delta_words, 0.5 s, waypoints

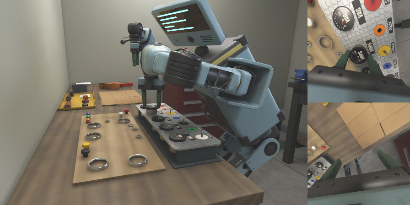R -112 76 1337, 0 100 0, 7 0 100, 110. L -11 234 914, 0 100 0, 95 0 -32, 53. Base. Camera 1152, 0 24 97, 100 0 0

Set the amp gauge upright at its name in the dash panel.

R right 0 L down 24 close 11 B500500500
